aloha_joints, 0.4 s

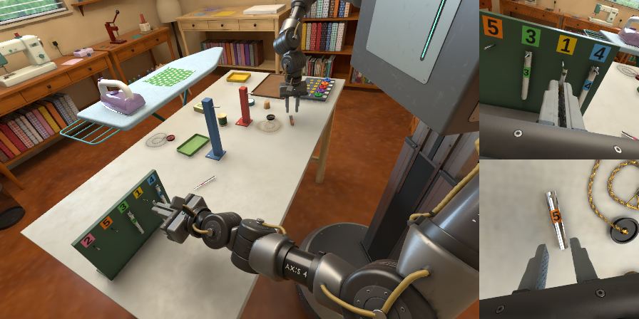R joints 69 85 -121 129 -46 -31 -140, 211 -467 48, 0 0 -100, 99 -15 0, 30. L joints 37 22 -65 75 12 -8 -135, 696 66 119, 83 -54 -17, -54 -84 0, 5. Torso joints 827. Base. Camera 463 474 597, 1 -76 -65, -99 8 -11
[0.644, 0.381, -1.138, 1.307, 0.202, -0.142, -2.350, 0.04, 1.211, 1.485, -2.119, 2.245, -0.805, -0.545, -2.447, 0.27, 0.827, 0.000, 0.000, 0.000]

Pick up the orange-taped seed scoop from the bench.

[0.670, 0.337, -1.139, 1.229, 0.192, -0.114, -2.344, 0.00, 1.161, 1.439, -2.138, 2.192, -0.723, -0.554, -2.477, 0.23, 0.827, 0.000, 0.000, 0.000]
